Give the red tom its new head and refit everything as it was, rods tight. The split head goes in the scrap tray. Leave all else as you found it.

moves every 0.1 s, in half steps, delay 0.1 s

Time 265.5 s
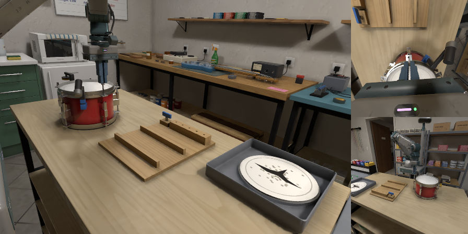C522 R434550446498600501435499424005e456467363

hold
hold
R500516500
R500532500
R502538499
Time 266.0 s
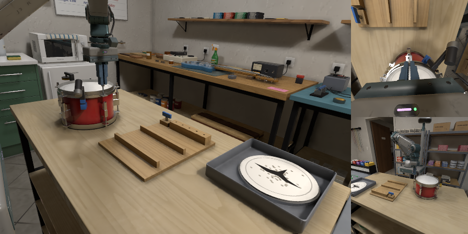C522 R434552446498600500435499424005e456467364

R500532500
R499520498
hold
hold
R497500499499500503514
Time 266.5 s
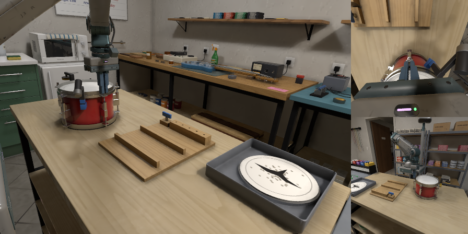C522 R435559446499600501435500424005e457470366

hold
hold
hold
R499494498
R500476500
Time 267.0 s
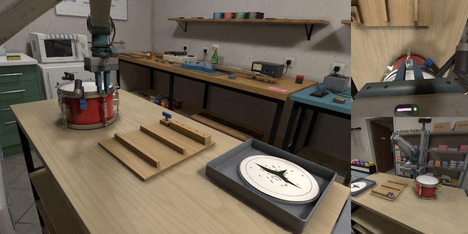C522 R434559446498600500435499424019e457470366

R506458499
R531454505
R562462510499502498500e513506490
R591500515499504498500e526528499
R609540520500504500500e535548508
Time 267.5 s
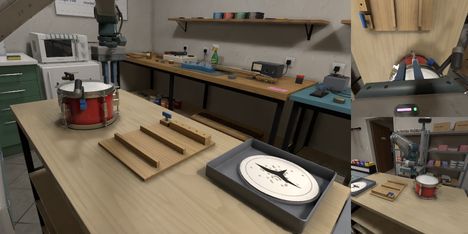C522 R443550447498600500434499425019e457468363

R614558522500506500500e538558515
R616560521499506498500e535562519
R616558521501504497500e530564521
R614558521501504497500e525568526
R609556520501504497500e521568530
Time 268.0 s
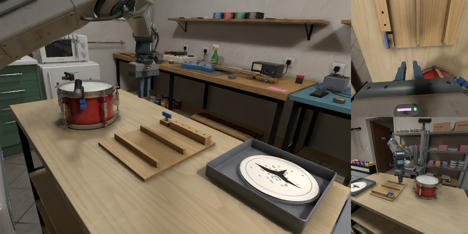C522 R474565453498600500431499428019e467484367

R596550517499504498500e514566529
R575538513499504498500e507556525
R551526509501502497500
R524512504
R507504501
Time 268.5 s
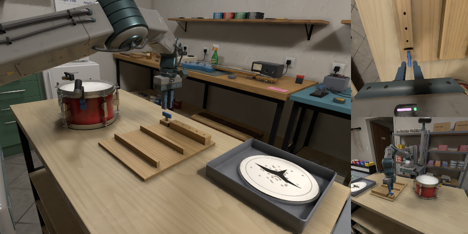C522 R494575457499600500429499430019e470500374

hold
hold
R499516498
R496534497
R497540499
R500534500
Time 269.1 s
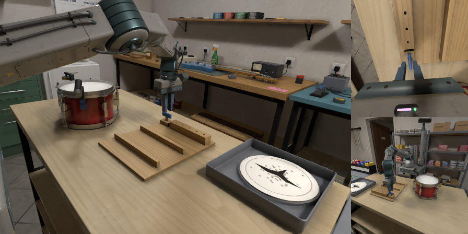C522 R494579457500600500429500430019e471501374

R500520500
R500508500500498500500
hold
hold
R500498500500500500481
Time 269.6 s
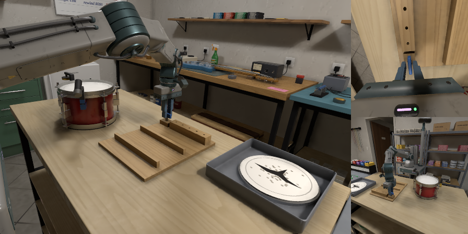C522 R494584457500600500429500429019e471504375

hold
hold
hold
R500496500
R499478498
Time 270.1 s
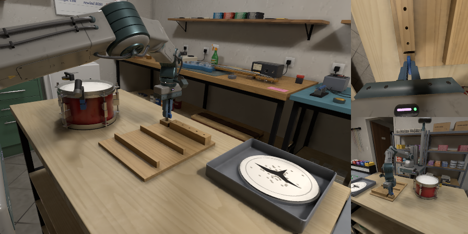C522 R494584457500600500429500429008e471504375

R495454498
R471436496
R443426491500498500500e492442477
R412426486
R395432483500496500500
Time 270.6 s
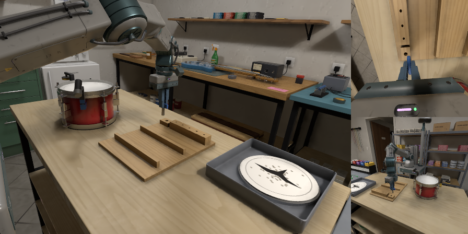C522 R488571456500600500430500429008e469494372

R384438484
R381438483499496503500e470436479
R383438482499494503500e469442481
R385438481e465444486
R389440484500496500500
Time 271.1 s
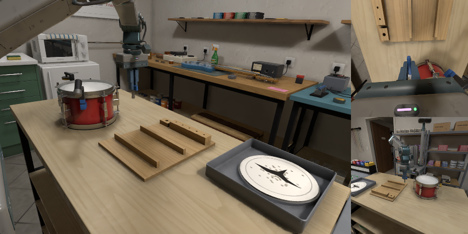C522 R458554451500600500432500426008e462475365

R397446487500496500500
R422458488499496503500
R447472492
R474486497
hold
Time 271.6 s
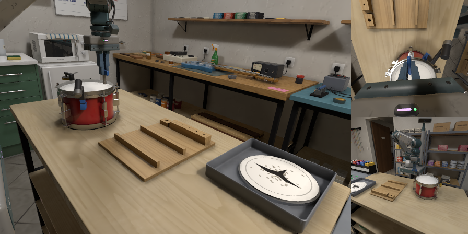C522 R435542447500600500435500424008e453464363

hold
hold
R506516495
R509532491
R507536492
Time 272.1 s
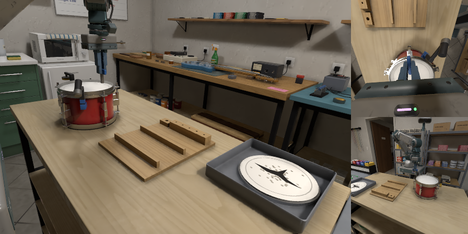C522 R434542447499600500435499424008e453464363

R503532496e511514504
R500528500e510514506
R502522499e507508506
R502512499e504504503
hold
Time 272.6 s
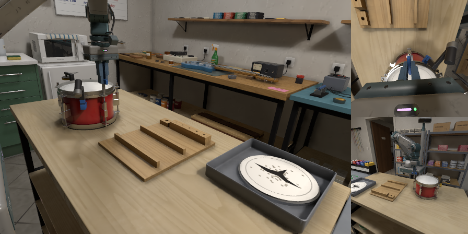C522 R435551446499600500435499424008e455467364

hold
hold
R502500499499500498540
R502500499499500498540
R500500500500500500540
hold
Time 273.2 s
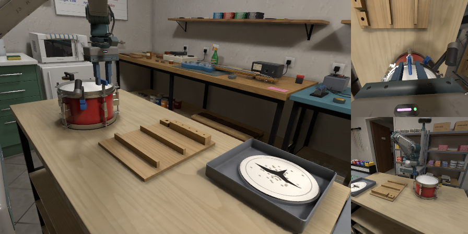C522 R435551446500600500435500424047e455467364

hold
hold
R501498511
R498494529
R500492542500498500500
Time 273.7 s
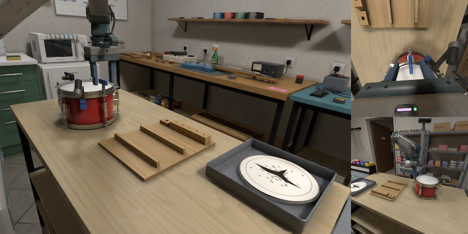C522 R435551447500600500435500424056e455467364

R503496543500494500500
R510500535500488500500
R518500529500484500500
R528500522502482499500
R533500509502482499500
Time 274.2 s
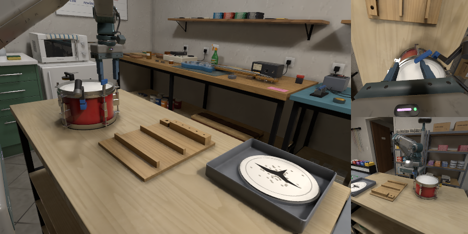C522 R437550457499600499442499418056e454473372

R532500492500480500500
R525500473500480500500e521500475
R514500465499482498500e520494466
R504500465499482498500
R486500471500480500500
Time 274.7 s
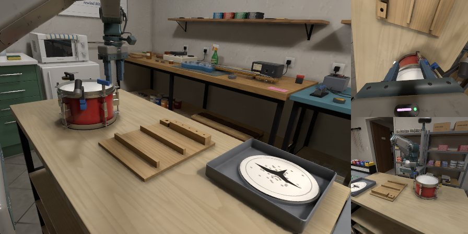C522 R444550453500600500458500409056e458474368

R473500475500480500500
R463500482500482500500
R458500495500482500500
R458500513500482500500
R464500528500480500500
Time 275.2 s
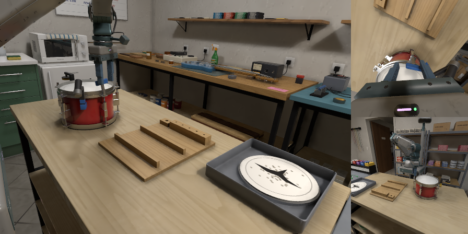C522 R435550449500600500474500403056e458471365

R475500536498480501500
R486500535498482501500
R500502533501482502500
R516502530503482501500
R529500519502482499500e511522508
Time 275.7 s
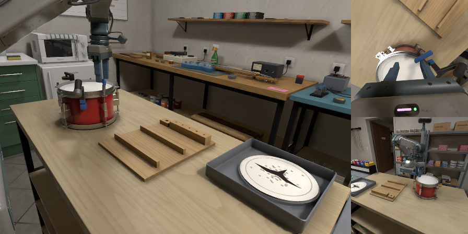C522 R431550457500600500492499400056e456476374

R537500503500482500500
R533500486500482500500
R526500475500480500500
R514500469500480500500
R501500464500482500500
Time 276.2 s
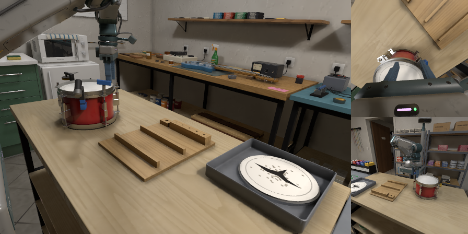C522 R439550456500600500510500401056e460479372

R487500464500482500500
R474498468500480500500
R460498481500480500500
R453500498500482500500e495502513
R455502512500482500500
